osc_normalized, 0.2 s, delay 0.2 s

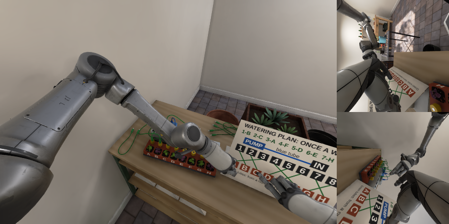R 378 -341 211, 89 -2 -46, 14 96 23, 74, tips 9 -10 133, 16 113 134, 7 47 80, -11 44 71. L 445 -177 195, 51 -47 -72, 71 70 5, 29, tips 14 -19 123, 16 -82 124, 7 -47 80, -11 -43 71. Base. Head 7 42. Camera 136 9 716, 74 10 -67, 13 -99 0

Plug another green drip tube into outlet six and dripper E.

[0.000, 0.000, 0.000, 0.000, 0.000, 0.000, -0.42, 0.000, 0.000, 0.000, 0.000, 0.000, 0.000, 0.000, 0.000, 0.000, 0.000, 0.000, 0.000, 0.060, 0.045, 0.049, 0.065, 0.008, -0.218, 0.68, 0.000, 0.000, 0.000, 0.001, 0.015, 0.000, 0.000, 0.000, 0.000, 0.000, 0.000, 0.000, 0.000, 0.000, 0.000, 0.000, 0.000]
